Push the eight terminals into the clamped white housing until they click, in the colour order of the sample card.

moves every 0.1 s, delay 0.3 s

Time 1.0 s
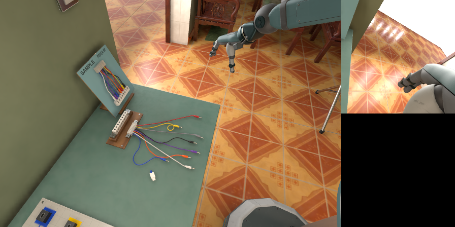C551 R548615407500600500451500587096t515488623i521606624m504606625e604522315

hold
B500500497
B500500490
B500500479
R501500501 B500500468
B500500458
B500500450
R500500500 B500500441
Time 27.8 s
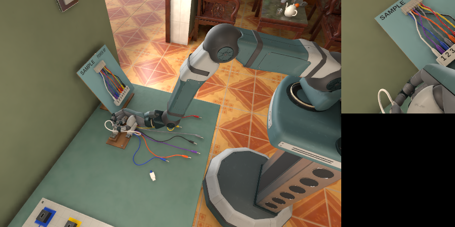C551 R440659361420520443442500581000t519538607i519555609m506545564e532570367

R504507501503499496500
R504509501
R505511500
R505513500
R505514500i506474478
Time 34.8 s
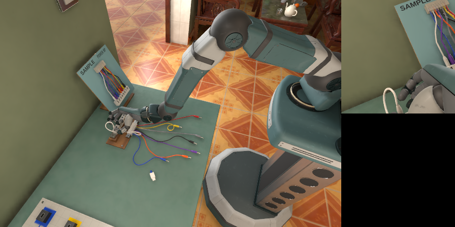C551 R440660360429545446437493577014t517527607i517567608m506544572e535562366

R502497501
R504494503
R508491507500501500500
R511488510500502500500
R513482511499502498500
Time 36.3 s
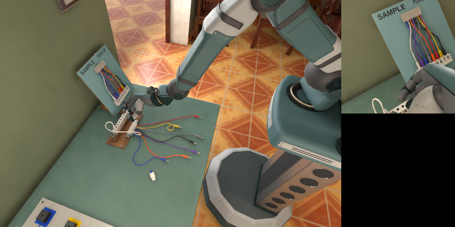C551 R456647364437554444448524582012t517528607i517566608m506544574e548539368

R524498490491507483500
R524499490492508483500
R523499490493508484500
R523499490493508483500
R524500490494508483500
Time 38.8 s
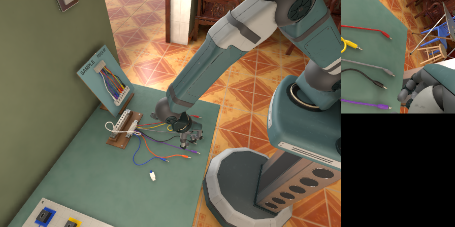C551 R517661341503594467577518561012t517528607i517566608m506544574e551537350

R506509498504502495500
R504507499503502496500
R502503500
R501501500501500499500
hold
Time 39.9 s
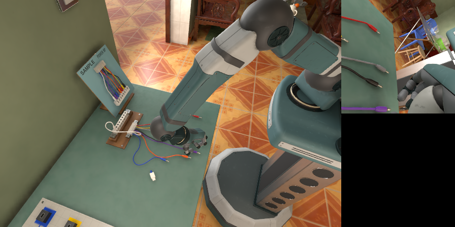C551 R522668340518596479583496555012t517528607i517566608m506544574e544548346

R500512501
R500509501
hold
R500505499
R500504499501500499500t502500500
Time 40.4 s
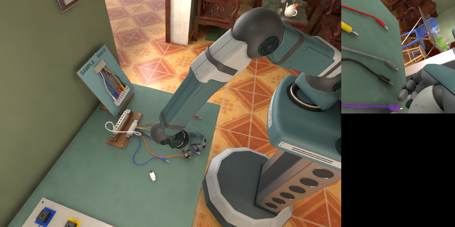C551 R522675340518596479583496555012t517528606i517566608m506544574e541553345

R500504498t503499501
hold
Rt503499501
R501504498t502504501i501495500
R501505498
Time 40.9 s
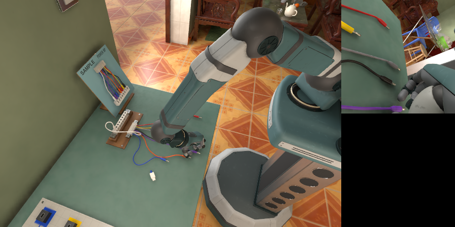C551 R522675341517596478584498555011t515529606i517566608m506544574e541553346

Ri500495500
R501505498t501502500i500495500
R501505498t501502500i500495500
Rt501498500i501495500
Rt501496501i501495500
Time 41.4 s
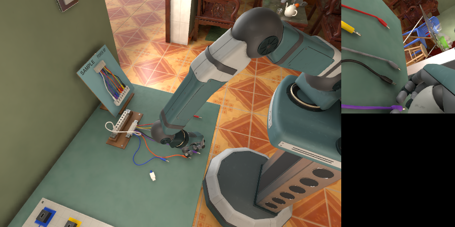C551 R522675341517596478584498555006t517532606i518562608m506544574e541553346

Rt501500500i500499500
Rt501504498i500499499m500500498
R500503500t500507498i500498499m500500497
Rt500505498m500500497
Rt500505499i500496500m500500497
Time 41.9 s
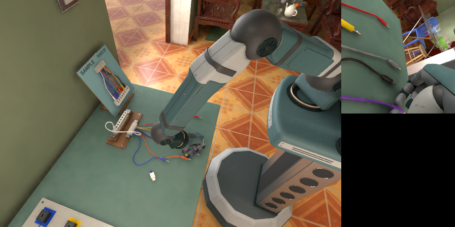C551 R522676341518596479584497555002t518532606i519555607m506544574e541553345

Rm500500497
Ri501496499m500500497
Rm500500497
R500501500
R499499501t500506498i501495498m500500497
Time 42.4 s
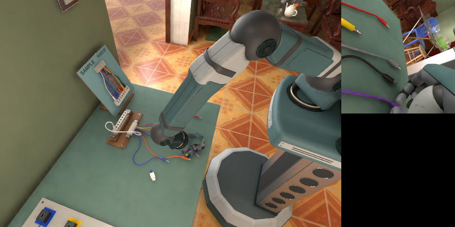C551 R522676340518596479584496555000t518536605i519555607m506544570e541554345

R498496501499500501500m500500497
R497492502i500494497m500500497
R497488502m500501498
R495485503499501502500
R493484504498501503500
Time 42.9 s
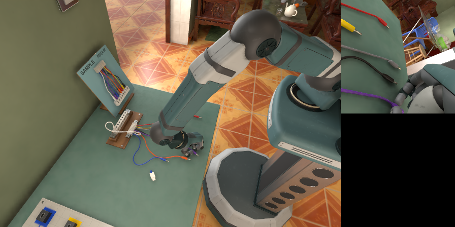C551 R521676340518596479583497555000t518536606i519555608m506544565e541553345

R492483507497501504500
R492482510497501505500
R491482513496501507500
R491483515495501509500
R493484517495501510500
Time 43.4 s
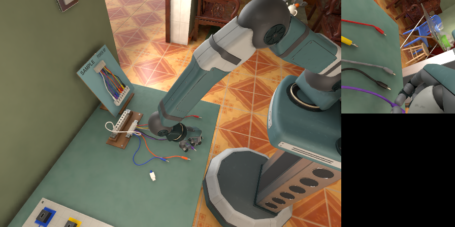C551 R519669342514596476584501554000t518537606i519555608m506545563e544547348

R493485519496501511500
R493486520496501512500
R493487521496501513500
R494488522496500514500
R493488523497500516500
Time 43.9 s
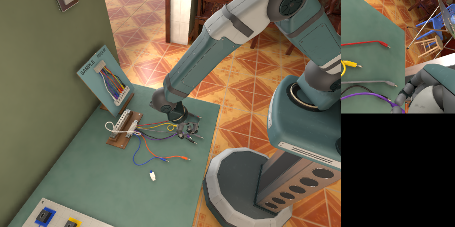C551 R514659351497595468583520552000t518537606i519555608m506545563e551536356

R492489524497500517500
R491489525498499517500
R490490525499498518500
R489492524500497519500
R488493522502497520500
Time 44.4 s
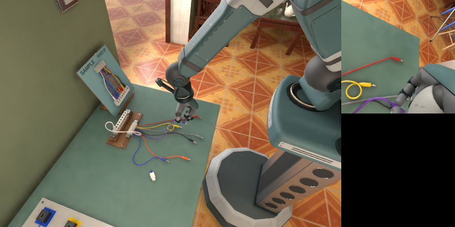C551 R509653363472589462575544549000t518537606i519555608m506545563e561526364

R486494521503496520500
R485494521504495520500
R486495521505495520500
R487495521506496519500
R487496520507496519500
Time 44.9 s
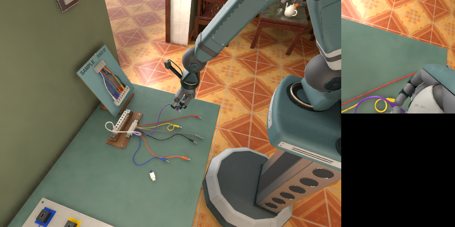C551 R502648375447575461553565554000t518537606i519555608m506545563e570520370

R486497519508495519500
R485497518509495518500
R485497517509495518500
R485498515510496517500
R484500514510495517500
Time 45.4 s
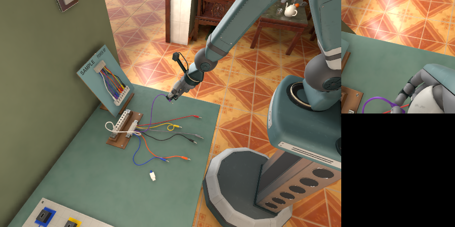C551 R494645385427558463524572565000t518537606i519555608m506545563e571520373

R482500511511495517500
R481501508511495517500
R480501503511494517500
R478502497512493516500
R476502492512493516500
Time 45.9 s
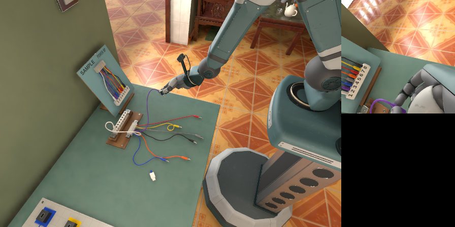C551 R485644392416541464497562579000t518537606i519555608m506545563e564525377

R474502489511493516500
R473503485511493516500
R471504482511492515500
R468505478511492515500
R465505474511492515500
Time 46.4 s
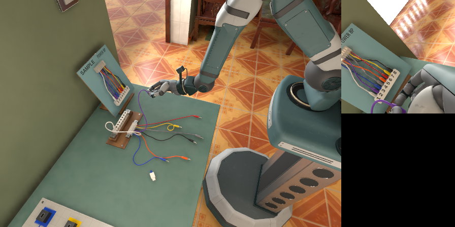C551 R475644391411526461474542587000t517537606i519555608m506545563e551538379

R464507472509493514500
R464510472507493512500
R468513473505494509500
R473515476504495506500
R479515479502496504500
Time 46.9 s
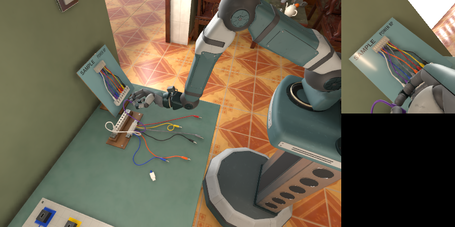C551 R456646378413510452453512588000t518537606i519555608m506545563e538555375

R483514483501497503500
R487512486501497502500
R490509490
R493505493500499500500
R497502497
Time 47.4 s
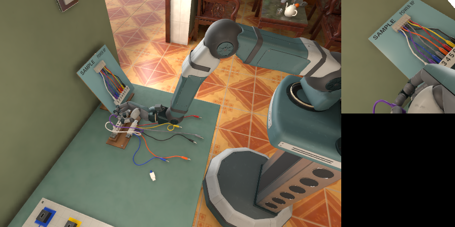C551 R443652367416504446446501584000t518537606i519555608m506545563e532571369

hold
Ri501493497m500500499
R500500500
R499502500497500500500
R498504500492500500500t501507497
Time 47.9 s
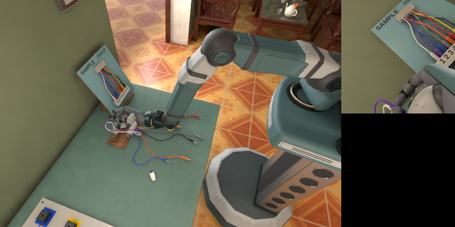C551 R440656363417503444444500583000t518537606i519555608m506545563e531575368

R498505500491500500500
R499506500494500500500
R500505500
R502503500
R503502500
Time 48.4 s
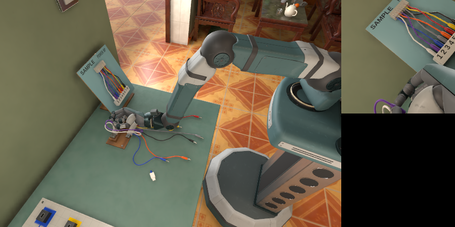C551 R439657363417499444444507582000t518537606i519554608m506545562e531577367

R504502500
R504502500
R504502500
R503503501503500500500
R502503503509500500500
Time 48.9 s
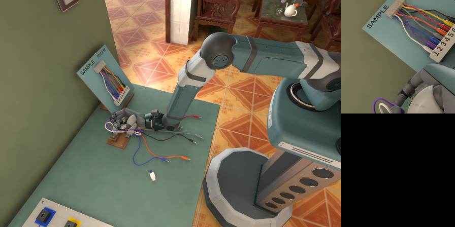C551 R440658363417497444444508582000t519537606i519554609m506545562e530577367

R501503503510500500500
R501502502
hold
R501501501500500499500
hold
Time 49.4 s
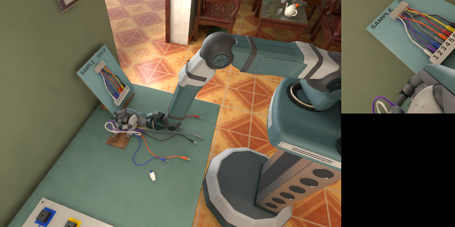C551 R441659364417502444444501583000t519537606i519554609m506545562e530577368

hold
R501502500505500494500t500509495i502490494m500500501
R501503500510499488500t501517490i504483488m500500502
R502503501513499485500t503525482i506477480
R502504501513498485500i506476480
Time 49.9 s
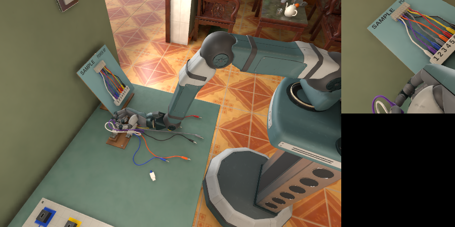C551 R441659364417503444444500583000t519537606i519554609m506545562e531577368

R502502501513497485500t503526481i506476479m500500499
R503503501512497485500
R504506501508498489500
R505508501
R505510500
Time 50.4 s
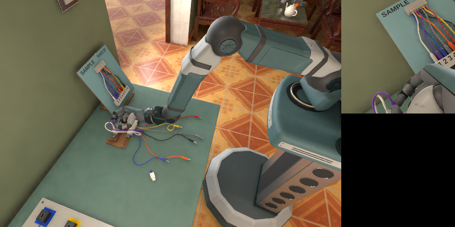C551 R441660364423533446442497581000t520538607i519554609m506545564e533566368

R505512500
R506513500
R506514500
R506513499500500498500
hold
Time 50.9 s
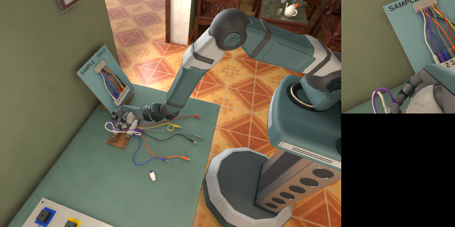C551 R441661364427543447440496580000t522539606i519555609m507545563e534563368

R505512499
hold
Rt499523482i506474478
R504508499t498521485i505477481m500500501
R501502500t497510493i503488490m500499505
R500499500t495497499i500501497m500501507
R500498500t494493500i499506498m500499509
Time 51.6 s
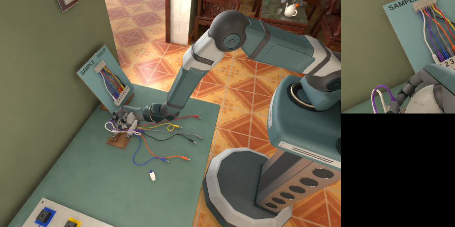C551 R441662364427542447440496580000t525540606i519555610m507545563e534564368

R500496500501500500500t493493501i499506499
R499493500504499501500t494494501i499505500
R499492500504498501500t498498501i500501500m500500502
R500493499502499501500t500501500
R500496499
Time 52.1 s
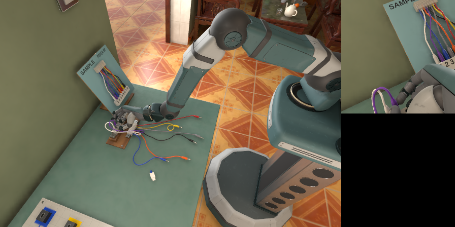C551 R442662364428544447439497580001t520535605i518559607m507544571e535562368

R500498500
hold
hold
Ri500499500
Rt500504500i500495500
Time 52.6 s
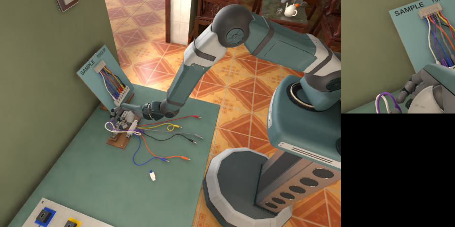C551 R441659364428545447438493578004t517533606i518561608m507544574e535560368

hold
Ri500495500
Rt500502500i500495500
Rt500497500i500495500
Rt501503497i501495497m500500499
Rt502514491i503488491m500500497
Rt503523484i504482484
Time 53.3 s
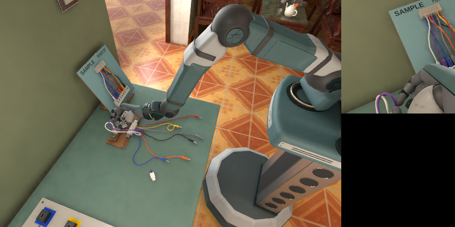C551 R441659364428545447438493578000t517536606i519556608m507544574e536560368

R500500500t503525483i505480483m500500497
Rt504526482i506478482m500500497
Rm500500497
Rt503523484i505478483m500500497
Rm500500497
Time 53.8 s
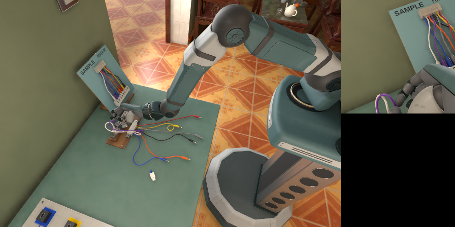C551 R441659364428545447438493578000t518536606i519554608m507544571e535560368

R500502500
R500504499m500500497
R500506499
R500509500
R500511500m500501498
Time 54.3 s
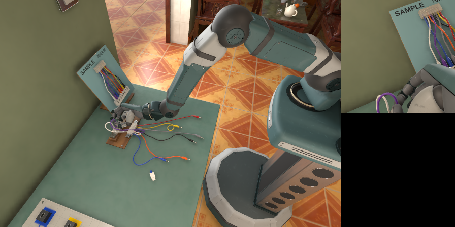C551 R441659364428545447438493578000t518539605i519552607m507544567e535560368

R500513500
R500514500
R501515499
R501515499
hold
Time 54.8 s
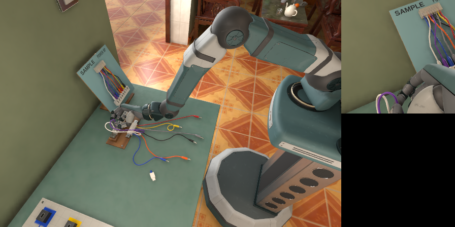C551 R441659364427544447438492578000t519539604i519552607m507545563e535562368

hold
R501513499
R501509499
R501504500
R500501500
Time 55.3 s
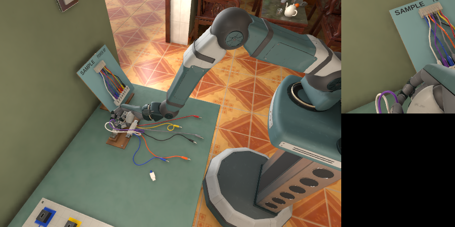C551 R441659364427544447438492578000t520539604i519552606m507545563e535562368

R500499500
hold
hold
hold
R500503500
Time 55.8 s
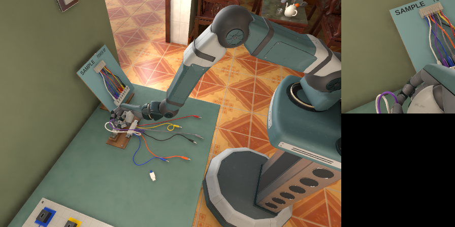C551 R441659364428546447438493578000t519539604i519552607m507545563e535561368

R501506500
R502509500
R502511500
R502513499
R503515499
R503517499
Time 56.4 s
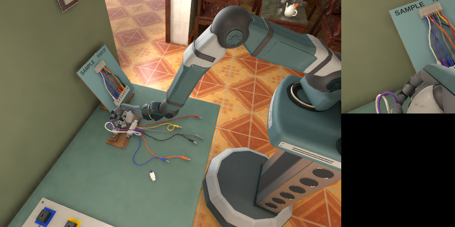C551 R441659364428545447438492578000t519539604i519552607m507545563e535561368

R503518499
hold
hold
hold
R502516498
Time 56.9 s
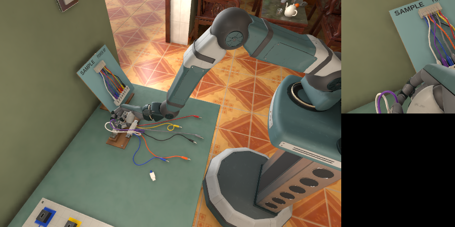C551 R441660364427544448438492578000t520539604i519552607m507545563e535562368

R501516498
R501515497
R501515497
R500515496
hold
R501510498
hold
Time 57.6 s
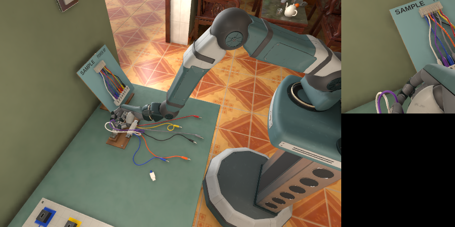C551 R441660363428545447438492578000t520539603i519552607m507545563e535562368

hold
R501506499
R501502500
R501500500
R500499500
R500499500500500500500
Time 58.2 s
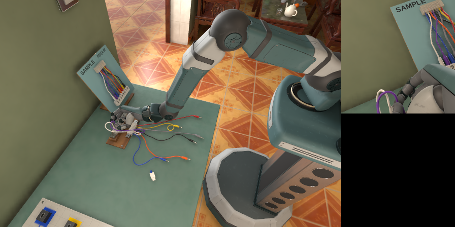C551 R440661363428545447438492578000t519540603i519552607m507545563e534563368

hold
hold
hold
hold
hold
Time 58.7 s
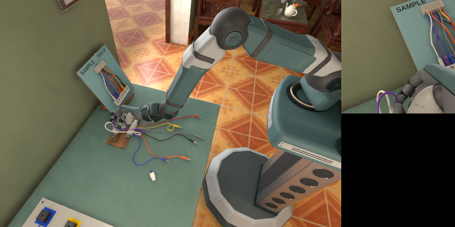C551 R441660363428546447438493578000t518540603i519552608m507545563e535562368

hold
Rt503520488i505479483
Rt501511495i502489491m500499504
Rt500497502i500504498m499499506
Rt499489503i498512500m499498508
Rt499488503i498512500m500499507
R500501500t499489503i498510501m500500502
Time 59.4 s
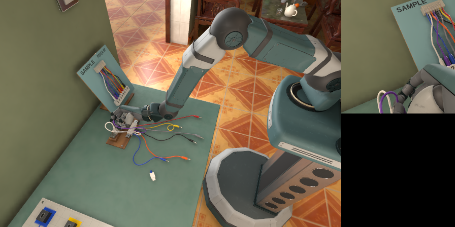C551 R440660363428545447438493578000t518541603i519552608m507544564e535562367

R500500499t500496501i500503500m500500502
R500500499t500500499m500501502
R500500499t500502499i500499500
hold
R501499500
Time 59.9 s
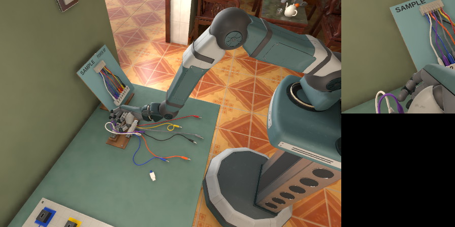C551 R441660363428545447438493578011t517528607i518566608m506543572e535562368

R502496501
R505493504
R509490507500501500500
R512487510499502499500
R513481512498503497500
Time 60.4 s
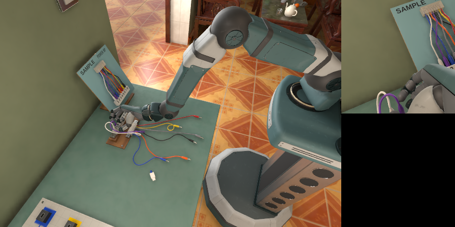C551 R441659363428545447438493578009t517530606i518565608m506544574e535561368

R513478511497503494500
R512478507495503491500
R512483501493503489500
R512490496492503487500
R513494492491503485500
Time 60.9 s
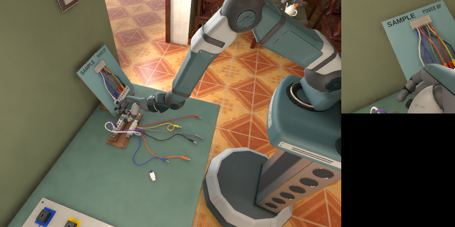C551 R447652368428547449441498580009t517530606i518565608m506544574e540551370

R513496489490504484500
R513497488489505484500
R513498488489506484500
R513498487490506484500
R513498487491506484500
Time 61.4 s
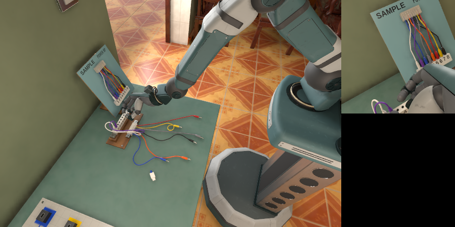C551 R454647365438555444450526582009t517530606i518565608m506544574e548538368

R512498487491507484500
R512499487492508483500
R513499487493508483500
R514499487494508483500
R514500488495508483500
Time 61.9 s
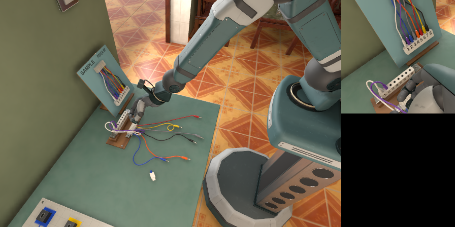C551 R461646358447561441471553580009t517530606i518565608m506544574e554532365

R514502487496508482500
R513503487496509482500
R514504487497509482500
R515505487498509482500
R514506486499509483500
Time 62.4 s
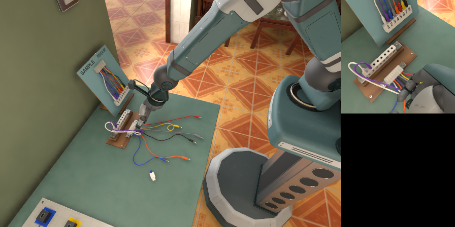C551 R469647351458569441501565576009t517530606i518565608m506544574e556530362

R514507486500509483500
R514509487501509482500
R514509488503510482500
R513510487504510483500
R513510487505509483500
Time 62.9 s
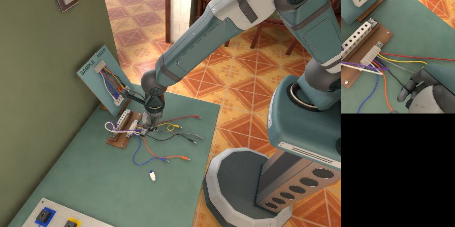C551 R476650345469578445531563572009t517530606i518565608m506544574e553533358

R513511488505509484500
R512511489506509484500
R511511490507509484500
R510512491508508484500
R509513492508508485500
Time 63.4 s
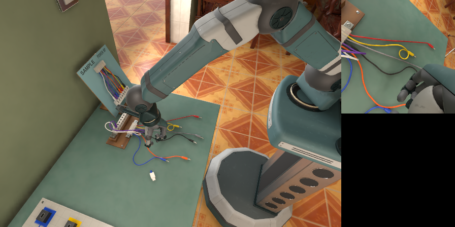C551 R484656338488589456562542566009t517530606i518565608m506544574e546542352

R508514493508507487500
R507514494508506489500
R506513495507505490500
R505512496506504492500
R504511497505503494500
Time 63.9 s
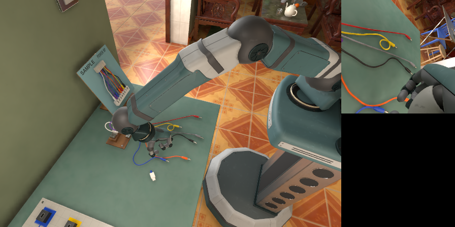C551 R489662334507595470579514560009t517530606i518565608m506544574e539557347

R502508498504503495500
R502506498503502496500
R501503499
hold
hold
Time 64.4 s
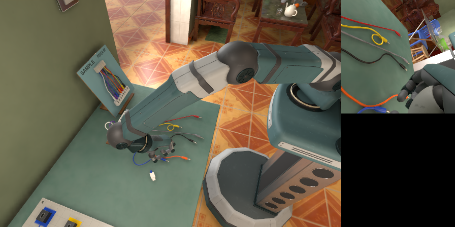C551 R492668332517596478583498556009t517530606i518565608m506544574e535569343

hold
R499507501
R498513501
R497517501
R497515501
R498512501
